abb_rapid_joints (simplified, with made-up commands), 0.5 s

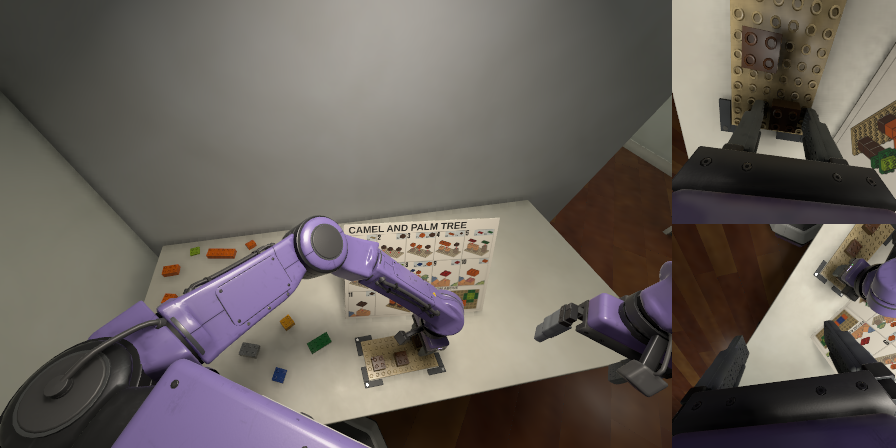R joints 153 80 36 132 67 109 -152, 370 -300 1086, 0 0 -100, 26 97 0, 94. L joints 83 -15 51 67 -64 -62 39, 410 -114 783, 0 0 -100, 86 51 0, 48. Torso joints 825. Base. Camera 123 27 1537, 61 23 -76, 35 -93 0
T_ROB_R: MoveAbsJ [152.7,79.8,35.6,132.4,67.1,108.9,-152.2], v10, fine, tool0;
T_ROB_R: g_MoveTo 94.0;
T_ROB_L: MoveAbsJ [83.2,-14.8,50.9,67.3,-64.2,-62.0,39.0], v10, fine, tool0;
T_ROB_L: g_MoveTo 48.5;
Set_torso [824.6];
Set_base [0.0,0.0,0.0];

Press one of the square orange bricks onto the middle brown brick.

T_ROB_R: MoveAbsJ [152.6,79.7,35.7,132.4,67.2,108.8,-152.0], v10, fine, tool0;
T_ROB_L: MoveAbsJ [92.7,-6.2,51.7,85.8,-67.0,-60.4,46.3], v150, fine, tool0;
Set_base [0.1,0.0,0.0];
